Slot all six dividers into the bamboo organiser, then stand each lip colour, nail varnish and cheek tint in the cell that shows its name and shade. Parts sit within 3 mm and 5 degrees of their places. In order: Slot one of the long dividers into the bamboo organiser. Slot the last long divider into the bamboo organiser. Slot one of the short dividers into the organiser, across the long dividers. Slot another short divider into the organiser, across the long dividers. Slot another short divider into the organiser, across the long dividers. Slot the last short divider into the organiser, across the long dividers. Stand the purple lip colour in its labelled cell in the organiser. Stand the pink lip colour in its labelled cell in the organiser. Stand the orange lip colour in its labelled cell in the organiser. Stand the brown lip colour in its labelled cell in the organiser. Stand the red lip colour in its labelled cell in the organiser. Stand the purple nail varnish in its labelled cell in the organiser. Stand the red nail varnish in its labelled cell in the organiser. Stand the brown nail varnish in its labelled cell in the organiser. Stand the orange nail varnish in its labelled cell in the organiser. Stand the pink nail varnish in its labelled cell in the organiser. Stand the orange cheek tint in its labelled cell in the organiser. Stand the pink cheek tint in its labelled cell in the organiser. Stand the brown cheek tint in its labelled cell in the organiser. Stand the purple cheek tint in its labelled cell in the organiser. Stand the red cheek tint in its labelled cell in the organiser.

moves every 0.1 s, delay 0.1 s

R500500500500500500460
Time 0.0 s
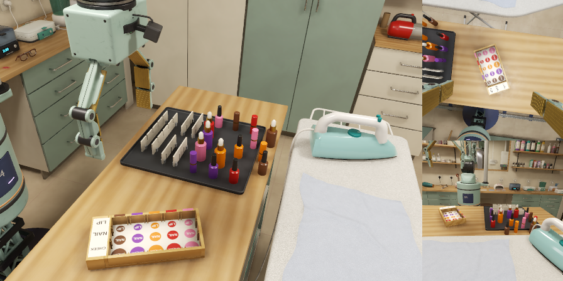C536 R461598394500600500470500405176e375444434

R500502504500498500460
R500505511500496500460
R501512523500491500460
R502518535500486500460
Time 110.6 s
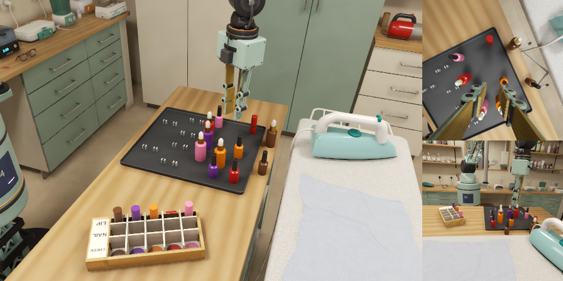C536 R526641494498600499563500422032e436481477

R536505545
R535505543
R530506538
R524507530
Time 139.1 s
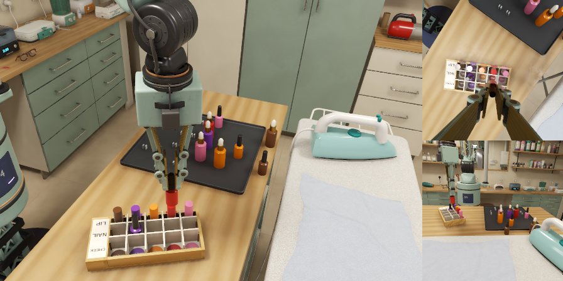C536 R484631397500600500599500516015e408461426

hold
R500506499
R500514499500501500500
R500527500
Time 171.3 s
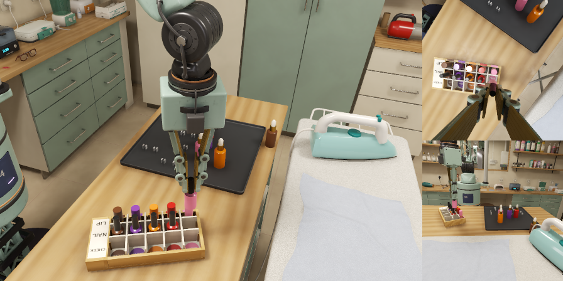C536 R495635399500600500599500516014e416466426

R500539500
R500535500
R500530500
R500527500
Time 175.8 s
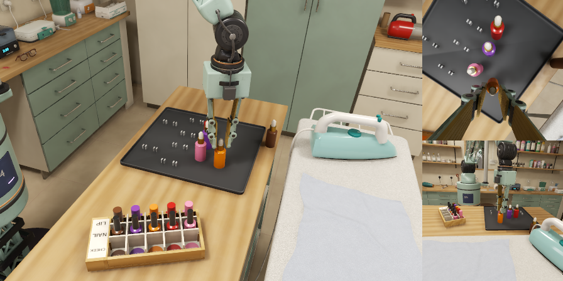C536 R515657471499600500599501516032e439482466

R500503500
hold
R500500500500500500484
hold
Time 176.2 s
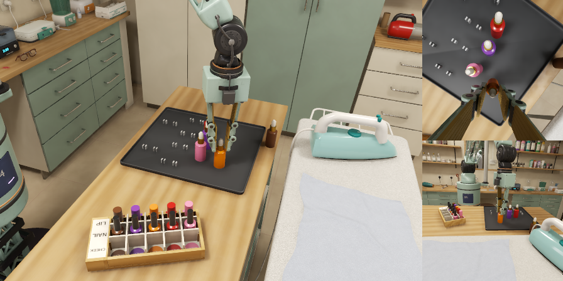C536 R515659471500600500599500516032e440483466

hold
hold
hold
hold
R500494500500500500494
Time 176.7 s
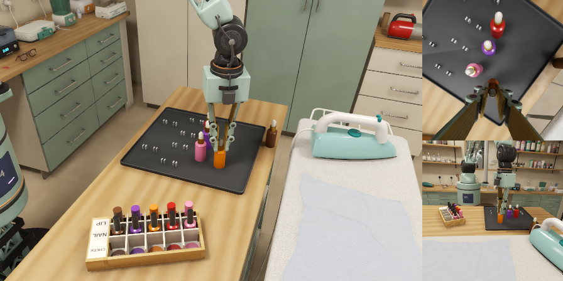C536 R515659471499600500599501516020e440483466

R500485500
R500472499
R499463496
R491465481
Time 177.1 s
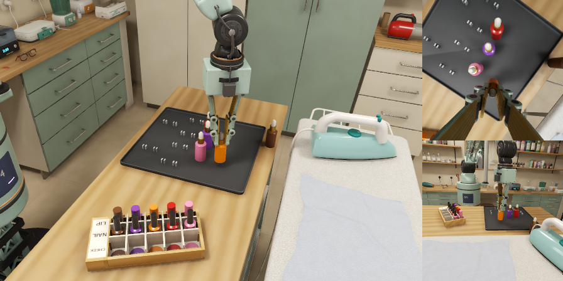C536 R515653471500600500599500516020e437480466

R484473466
R480482456
R478485453
R479489452
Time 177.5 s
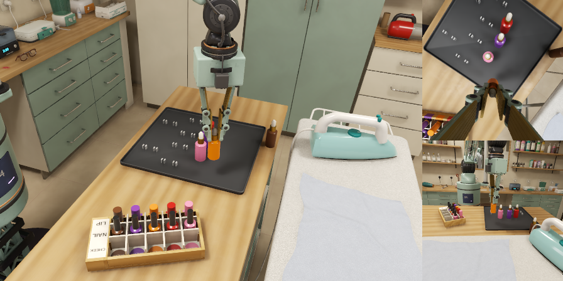C536 R508640457501600501599499516020e427471458

R478491452
R478491452
R477492452
R478492451
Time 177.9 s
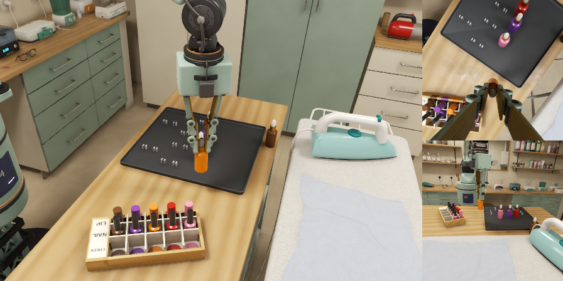C536 R500637439501600502599499516020e419466447

R478493451
R478493452
R478493452
R477492451
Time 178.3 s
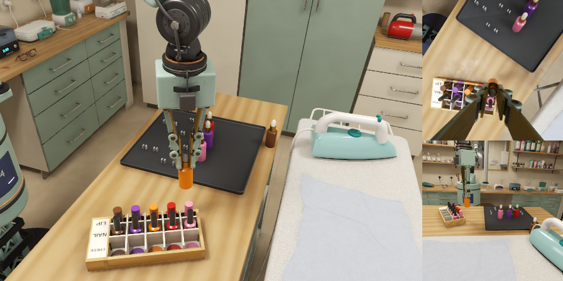C536 R489633416500600502599499516020e412462436

R478493451
R478495453
R479496455
R482497461
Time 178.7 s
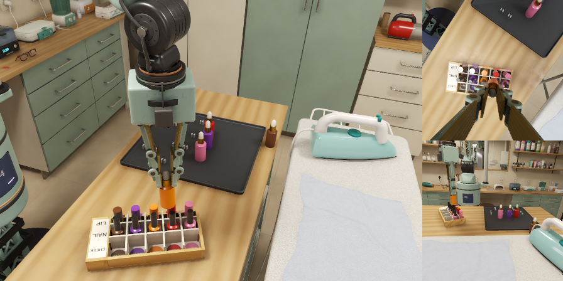C536 R480630396500600502599499516020e405459426

R486499469
R492503482
R496506492
R499505498
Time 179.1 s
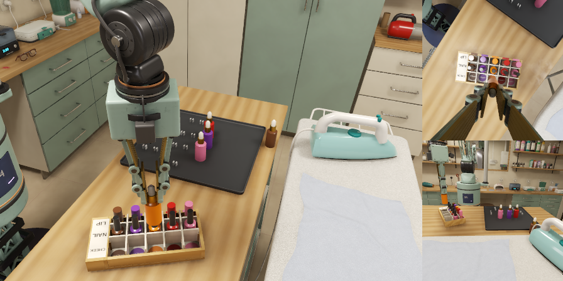C536 R475630385500600501599500515020e402459420

hold
hold
R501505500
R501513499
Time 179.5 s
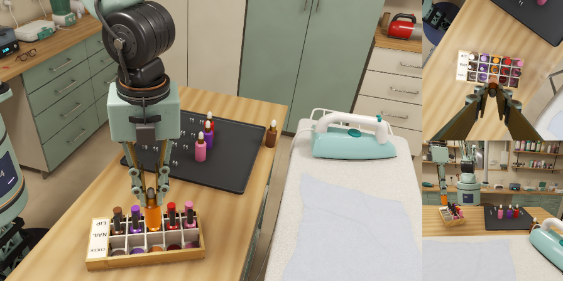C536 R475631385499600500599501516020e403460420

R501525499
R500533500
R500534500
R500530500
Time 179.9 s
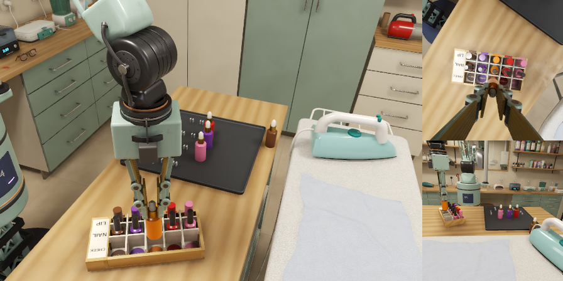C536 R475643385499600500599501516020e409464417

R500527500
R500525500
R500521500
R500516500
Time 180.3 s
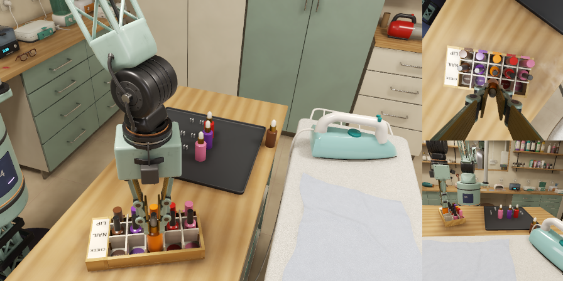C536 R475654385499600500599501516020e416470413

R500509500
R500503500500500499510
R500501500500500499508
hold
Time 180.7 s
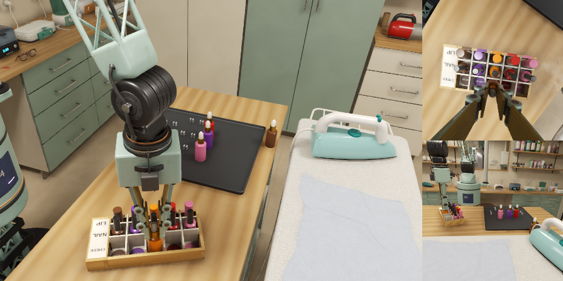C536 R475658385500600500599500516020e419473412

hold
hold
hold
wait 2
R500492500
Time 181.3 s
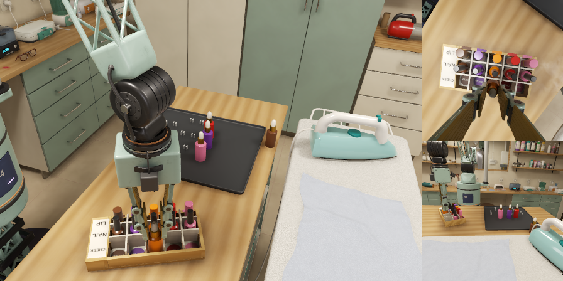C536 R475658385500600500599500515028e419473412

R500483501
R500469502
R501461505500500500504
R504458517
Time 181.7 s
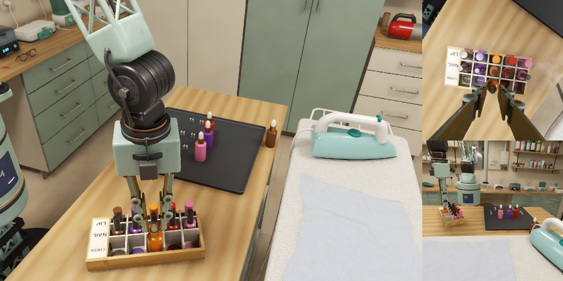C536 R475649385500600500599500515028e414469414

R508462532500500501500
R512474545
R514484551
R514493554
